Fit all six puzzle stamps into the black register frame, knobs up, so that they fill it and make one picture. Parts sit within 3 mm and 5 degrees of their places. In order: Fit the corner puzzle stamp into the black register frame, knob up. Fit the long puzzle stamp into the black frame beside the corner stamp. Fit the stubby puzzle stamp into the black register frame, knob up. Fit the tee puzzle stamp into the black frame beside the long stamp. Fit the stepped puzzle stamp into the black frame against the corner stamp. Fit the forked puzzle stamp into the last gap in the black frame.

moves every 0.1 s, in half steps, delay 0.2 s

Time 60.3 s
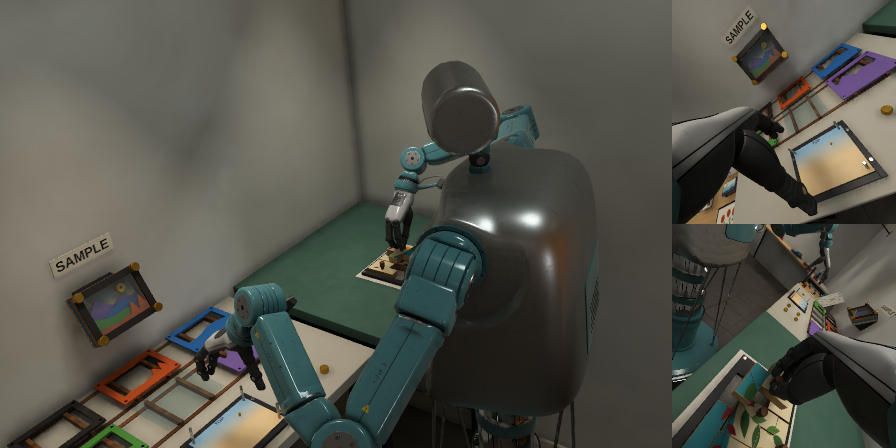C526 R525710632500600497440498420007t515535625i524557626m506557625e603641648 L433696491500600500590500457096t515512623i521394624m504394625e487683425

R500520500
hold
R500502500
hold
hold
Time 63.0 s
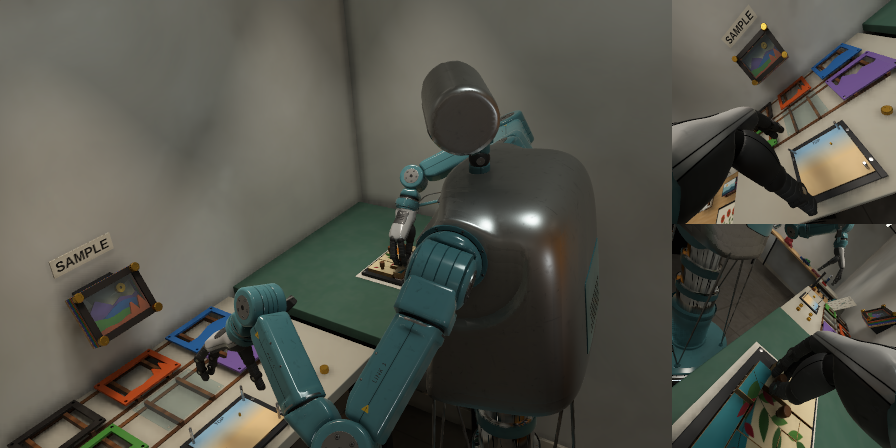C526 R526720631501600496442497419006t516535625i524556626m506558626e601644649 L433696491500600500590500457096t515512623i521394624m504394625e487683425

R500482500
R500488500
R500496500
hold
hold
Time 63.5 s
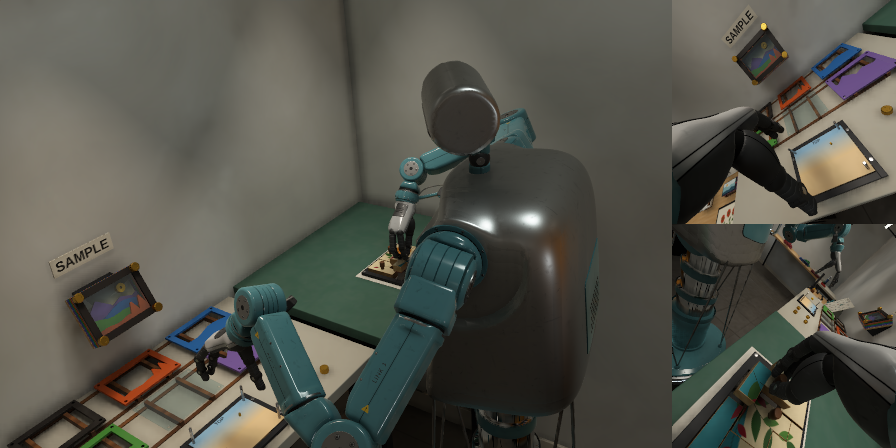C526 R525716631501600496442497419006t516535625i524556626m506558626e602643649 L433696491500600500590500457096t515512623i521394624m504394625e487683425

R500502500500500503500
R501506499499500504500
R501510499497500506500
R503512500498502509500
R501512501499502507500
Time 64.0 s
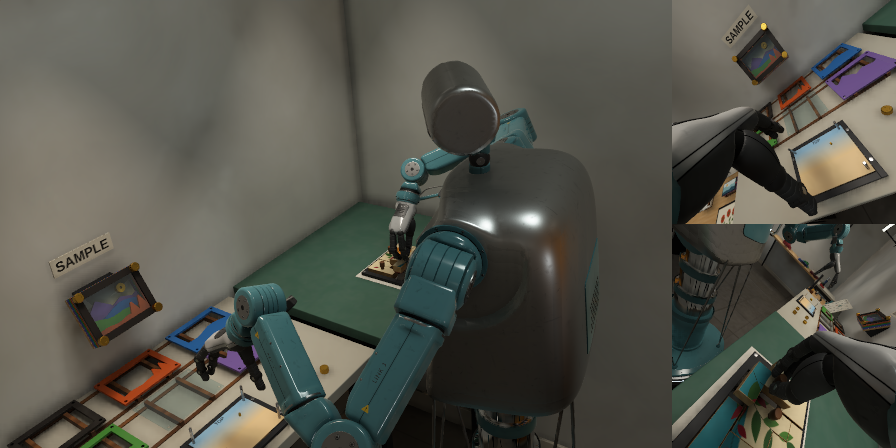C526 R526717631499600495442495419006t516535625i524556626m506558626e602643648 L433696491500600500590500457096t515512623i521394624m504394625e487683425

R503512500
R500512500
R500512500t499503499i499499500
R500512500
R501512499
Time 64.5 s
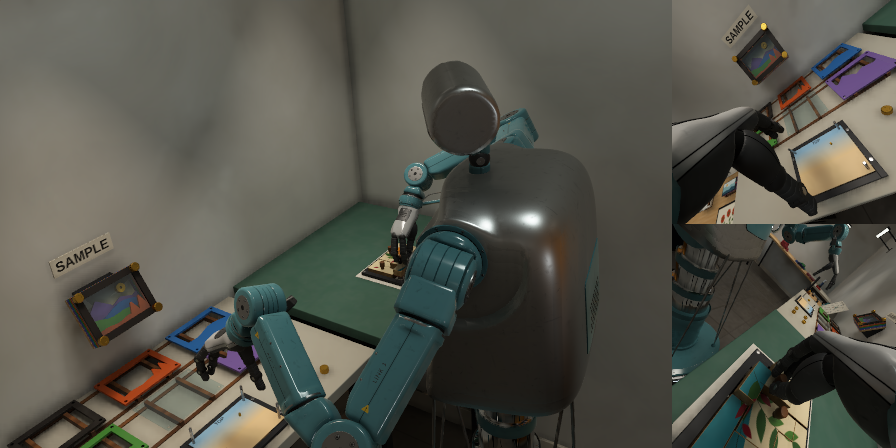C526 R526720631495600494442493419007t516536625i524557626m506558626e603643648 L433696491500600500590500457096t515512623i521394624m504394625e487683425

R501514501
R501514501
R503512500
R500506500
R500504500
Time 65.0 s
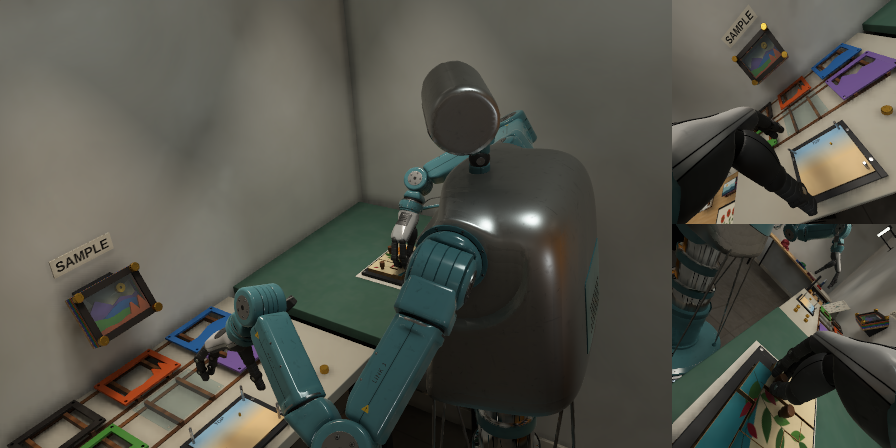C526 R526723631496600494441493419007t515536624i524557626m506558626e602644648 L433696491500600500590500457096t515512623i521394624m504394625e487683425

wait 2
R500502500
Rt500501500i500499500m500499500
Rt500499500i500501500m500501500
hold
Rt500498500i500502500m500502500
R500498500t500497500i500503500m500503500
R500474500t500494500i500506500m500505500
R500448500t500493500i500507499m500506499
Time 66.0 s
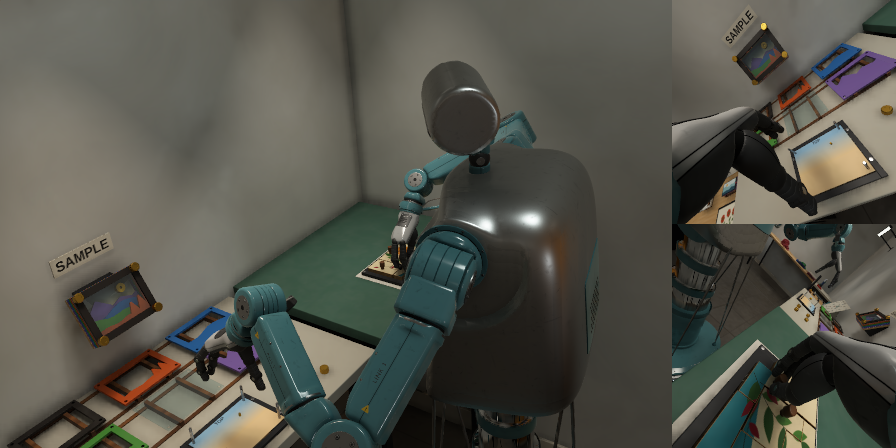C526 R526724631496600494441493419009t515535624i524559626m506560626e602645648 L433696491500600500590500457096t515512623i521394624m504394625e487683425

R497436494t500496500m500504499
R494438486501500499500t500499500i500501500m500501500
R489442476503500497500t500495500i500505500m500505500
R483442465504500496500t500490500i500510500m500510500
R480444460507500495500t500486500i500514500m500514500
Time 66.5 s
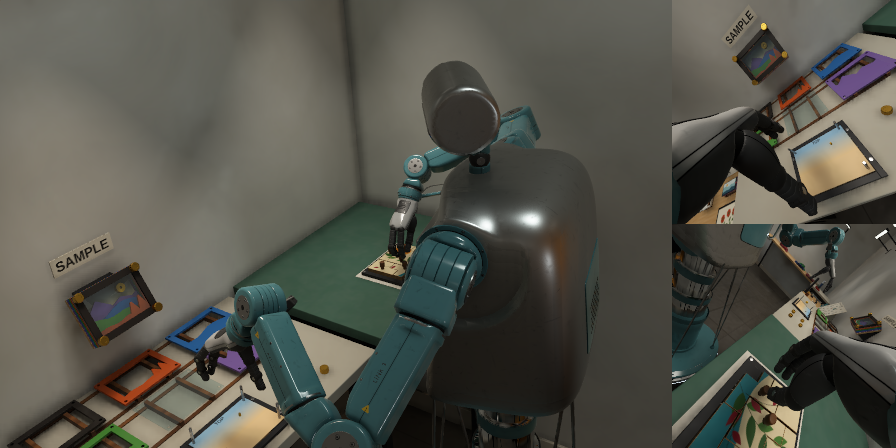C526 R525710629496600495441494419022t515528624i524565626m506565625e605640648 L433696491500600500590500457096t515512623i521394624m504394625e487683425

R481446461506500497500
R486460471503500497500
R491474481
R495488490501500499500
hold
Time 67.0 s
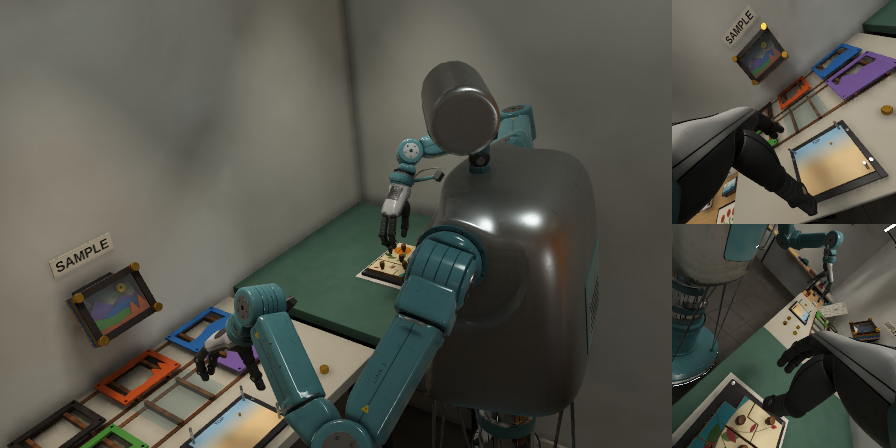C526 R521697620500600500441500419050t515515624i524579626m506580625e602640649 L433696491500600500590500457096t515512623i521394624m504394625e487683425

hold
hold
hold
hold
hold
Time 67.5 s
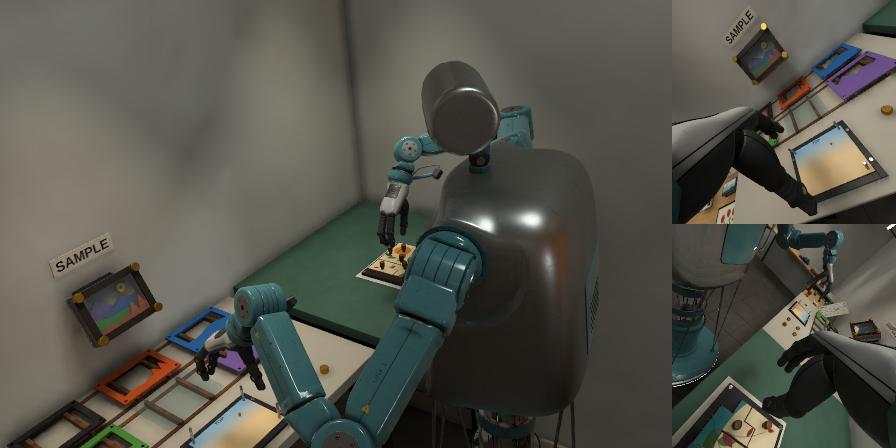C526 R520696620500600500441500419050t515514624i524580626m506580625e602640649 L433696491500600500590500457096t515512623i521394624m504394625e487683425

hold
hold
hold
hold
hold
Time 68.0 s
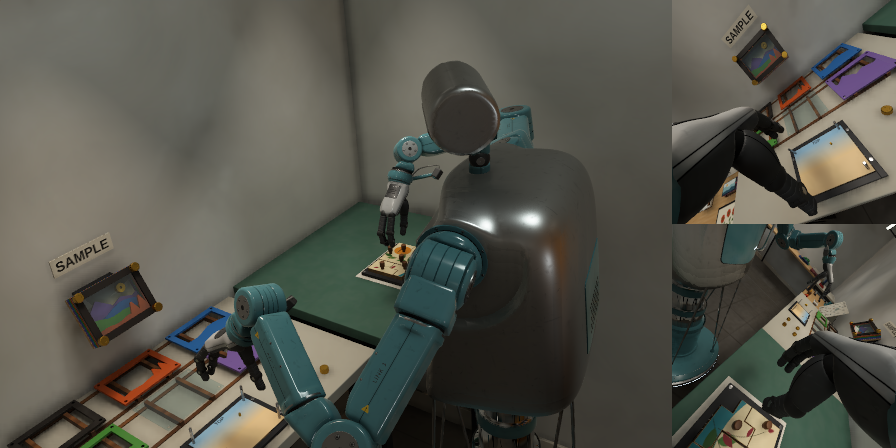C526 R520696620500600500441500419050t515514624i524580626m506580625e602640649 L433696491500600500590500457096t515512623i521394624m504394625e487683425

done
